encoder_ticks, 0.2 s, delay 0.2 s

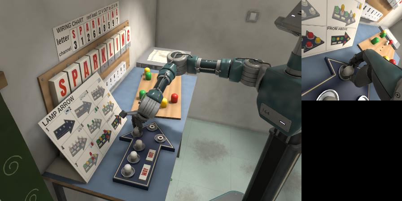R joints 85 51 -98 94 61 -107 139, 534 -332 56, 1 0 -100, -11 -99 0, 11, tips 6 35 122, 24 63 125, 6 60 123, -10 43 56, -22 42 51. Torso joints 700. Base. Camera 839 419 758, -37 -75 -55, -91 42 3
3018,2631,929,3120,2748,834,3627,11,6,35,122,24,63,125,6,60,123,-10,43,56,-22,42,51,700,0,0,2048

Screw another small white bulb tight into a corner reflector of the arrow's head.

3018,2625,933,3110,2751,833,3630,1,25,58,112,21,47,119,5,53,121,-10,43,56,-21,41,52,700,0,0,2048
